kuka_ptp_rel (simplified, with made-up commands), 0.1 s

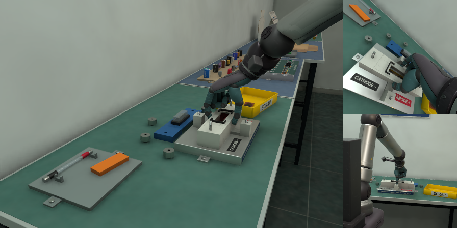R joints -1 23 -13 103 45 25 -57, 582 -32 60, 0 0 -100, 98 19 0, 33, tips 14 14 124, 14 79 125, 7 43 67, -10 40 60, -21 40 54. Torso joints 556. Camera 269 613 346, 56 -75 -36, -80 -60 0

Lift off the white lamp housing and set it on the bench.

PTP_REL {A1 -0.42, A2 -0.42, A3 -0.51, A4 -0.17, A5 -0.67, A6 0.53, A7 0.79}
GRIP(18.1)
SET_index({index_x 0.5, index_y -1.1, index_z -0.1})
SET_middle({middle_x 0.0, middle_y 0.0, middle_z -1.7})
SET_ring({ring_x 0.1, ring_y 0.9, ring_z -1.2})
SET_little({little_x 0.1, little_y 0.1, little_z -1.3})
